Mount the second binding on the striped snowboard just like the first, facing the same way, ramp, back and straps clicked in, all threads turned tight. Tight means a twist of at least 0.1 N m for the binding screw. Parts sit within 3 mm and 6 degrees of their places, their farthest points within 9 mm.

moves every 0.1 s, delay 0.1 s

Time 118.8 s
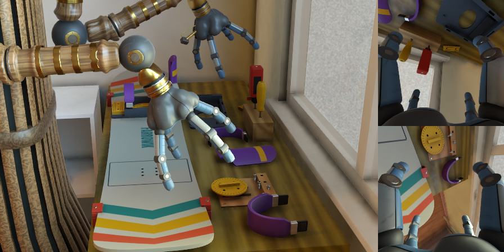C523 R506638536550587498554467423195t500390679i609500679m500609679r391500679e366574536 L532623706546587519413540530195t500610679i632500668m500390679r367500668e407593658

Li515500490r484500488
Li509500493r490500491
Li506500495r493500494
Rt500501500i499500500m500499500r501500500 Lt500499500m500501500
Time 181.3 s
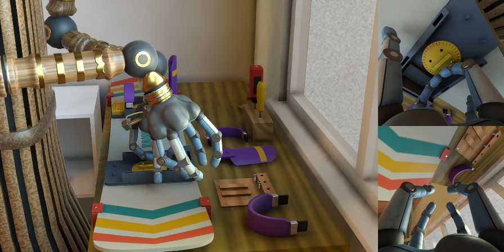C523 R505641526546588492587453486051t500465679i535500679m500535679r465500679e373571502 L475671596500600500400500490004t500512663i632500669m500488663r368500669e398592665

Li502500499m500501499
Lt500501500i501500500m500499500
Lm500498500
L499500501t500503499m500497500
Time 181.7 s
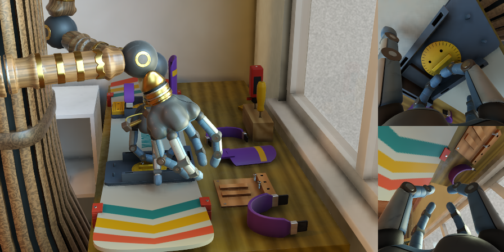C523 R505641526546588492587453486051t500465679i535500679m500535679r465500679e373571502 L475672596500600500400500490004t500512663i633500669m500488662r368500669e398592665

Lt500505500i506500495m500495500r494500495
Li510500492r490500492
Lr489500491
Lr492500493
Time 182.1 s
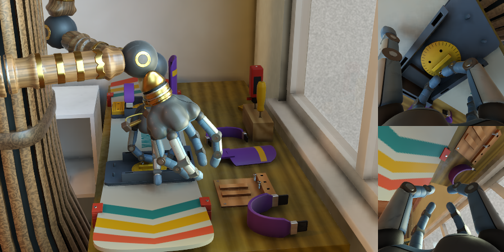C523 R505641526546588492587453486051t500465679i535500679m500535679r465500679e373571502 L475672596500600500400500490014t500517663i636500666m500483662r360500662e398592665

Li505500496r495500496
Li505500496r497500498
Li505500496r498500499
Li505500496
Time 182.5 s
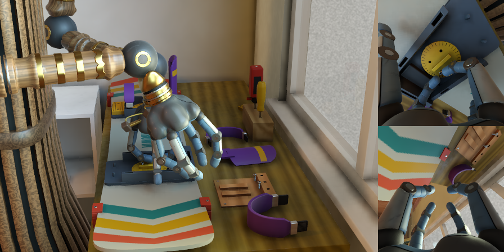C523 R505641526546588492587453486051t500465679i535500679m500535679r465500679e373571502 L475672596500600500400500490015t500517663i640500663m500483663r354500658e398592665

L500499501i505500496
L500496501
L501491501
L505486501500498500500
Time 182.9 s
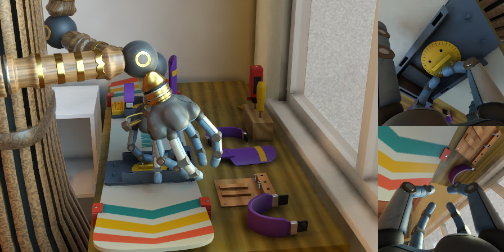C523 R505641526546588492587453486051t500465679i535500679m500535679r465500679e373571502 L475671596500600500400500490015t500517663i645500658m500483663r354500658e398592665

L512481501500495500500
L520476501500493500500
L527474501500491500500
L536477501500489500500
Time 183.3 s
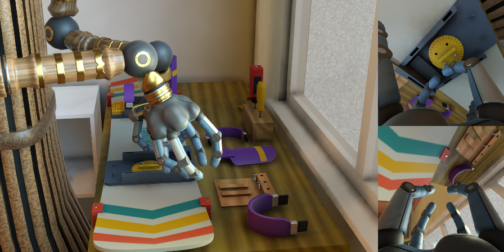C523 R505641526546588492587453486051t500465679i535500679m500535679r465500679e373571502 L482662596501600500402501482015t500517663i646500658m500483663r354500658e403593662

L542482501500487500500
L545488501500487500500
L547494501500488500500
L548497502499489500500
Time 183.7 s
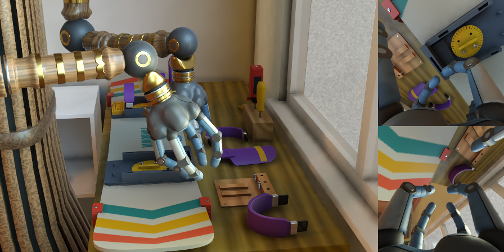C523 R505641526546588492587453486051t500465679i535500679m500535679r465500679e373571502 L501655595500600501407501464015t500517663i646500658m500483663r354500658e420594656

L548499502499489500500
L547502501500488500500
L546505501500488499500
L543511502499488499500
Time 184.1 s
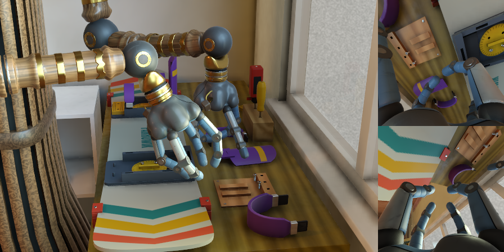C523 R505641526546588492587453486051t500465679i535500679m500535679r465500679e373571502 L522656594499600501415500447015t500517663i646500658m500483663r354500658e439592651

L539518502499488499500
L534525501499489499500
L528529501499491499500
L520528501499493499500
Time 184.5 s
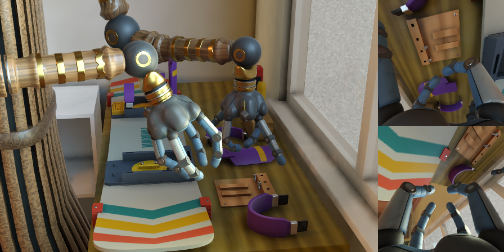C523 R505641526546588492587453486051t500465679i535500679m500535679r465500679e373571502 L540665594499600500426499433015t500517663i646500658m500483663r354500658e453588648

L512524501500495498500
L505519501
L500513500
L499507500499500499500
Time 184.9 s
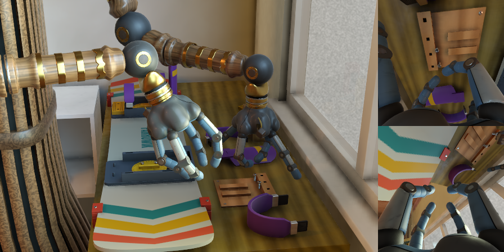C523 R505641526546588492587453486051t500465679i535500679m500535679r465500679e373571502 L545675594500600501430500428015t500517663i646500658m500483663r354500658e457587646

L499503501
hold
hold
L499499500
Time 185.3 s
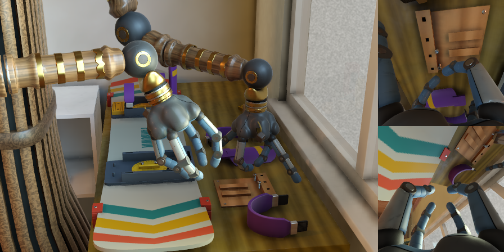C523 R505641526546588492587453486051t500465679i535500679m500535679r465500679e373571502 L545677594500600500430500428015t500517663i646500658m500483663r354500658e457587646

hold
L499500500
L500502499
L501505498
L502507497
L501509497
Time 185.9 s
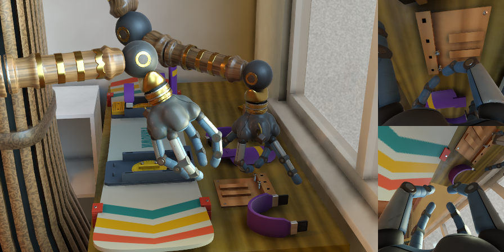C523 R505641526546588492587453486051t500465679i535500679m500535679r465500679e373571502 L546678593500600500430500428015t500517663i646500658m500483663r354500658e459586645

L500507499
L499503500
L499500501500500500500
hold
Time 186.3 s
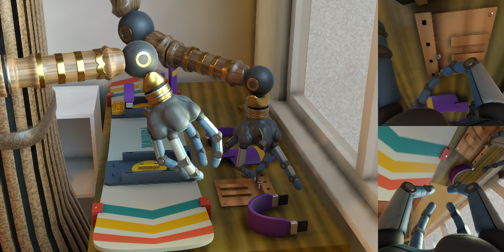C523 R505641526546588492587453486051t500465679i535500679m500535679r465500679e373571502 L546681592500600500430500428015t500517663i646500658m500483663r354500658e460586645

hold
Lt500497500m500502500
L499500501t500495500m500505500
Lt500495500
Lt500495500m500505500
Lt500495500m500505500
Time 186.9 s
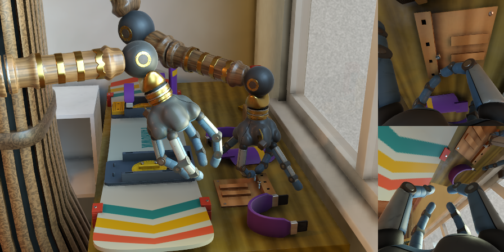C523 R505641526546588492587453486051t500465679i535500679m500535679r465500679e373571502 L546681592500600500430500428006t500512663i646500658m500487663r354500658e460586645

Lt500495500m500505500
Lt500499499i499500501m500502498
Lt500499497i495500504m500504496r503500503
Li494500505r505500504
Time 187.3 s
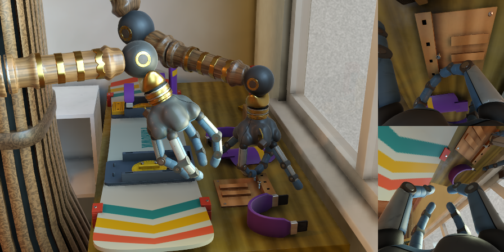C523 R505641526546588492587453486051t500465679i535500679m500535679r465500679e373571502 L546681592500600500430500428003t500511664i646500658m500488664r354500658e460586645

Li493500505r506500505
Li493500506r505500504
Li493500505m500503498r506500505
hold
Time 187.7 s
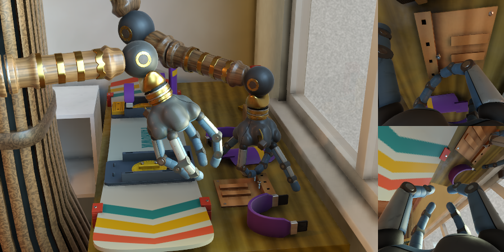C523 R505641526546588492587453486051t500465679i535500679m500535679r465500679e373571502 L546681592500600500430500428003t500511663i638500665m500488663r361500663e460586645

Li499500501r503500502
Li498500501r500500499
hold
L499498500i500500499r503500502
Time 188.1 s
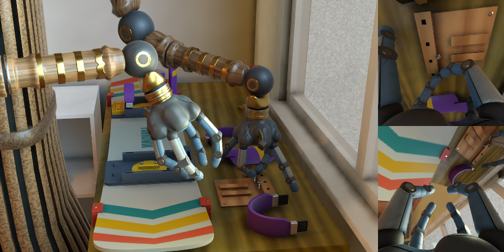C523 R505641526546588492587453486051t500465679i535500679m500535679r465500679e373571502 L546681592500600500430500428003t500511663i633500668m500488663r365500666e460586645

L499496500i499500500
L499492501
L498487501
L495481500
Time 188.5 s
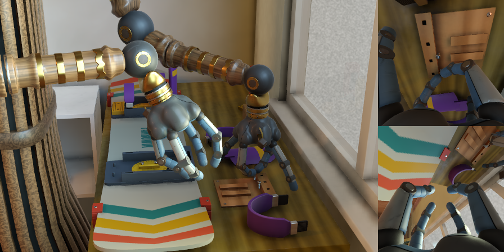C523 R505641526546588492587453486051t500465679i535500679m500535679r465500679e373571502 L546679592500600500430500428003t500511663i631500668m500488663r368500668e459586645

L491476500500501500500
L484471499500502500500
L478469498500504500500
L474473497500507501500
